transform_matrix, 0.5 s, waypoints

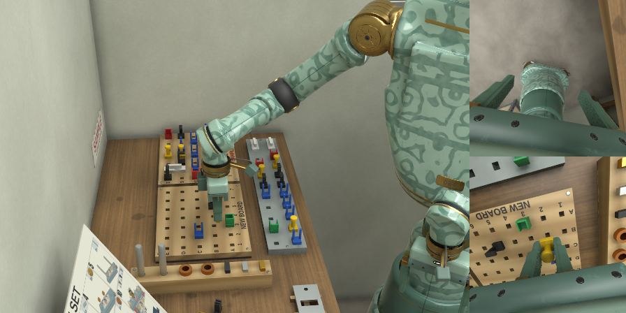R 329 -487 894, -1 1 -100, 80 59 0, 21. L 346 42 899, 0 0 -100, 0 -100 0, 110. Base. Camera 1315 165 1774, -73 -45 -52, -52 85 0
right matrix: -0.594 0.805 -0.005 0.329 0.805 0.594 0.010 -0.487 0.011 0.002 -1.000 0.894; gripper: 0.021
left matrix: 1.000 0.000 0.000 0.346 0.000 -1.000 0.000 0.042 0.000 0.000 -1.000 0.899; gripper: 0.110
base: 0.000 0.000 0.000

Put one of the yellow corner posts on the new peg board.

right matrix: -0.595 0.804 -0.002 0.333 0.804 0.595 0.003 -0.494 0.003 0.000 -1.000 0.856; gripper: 0.000
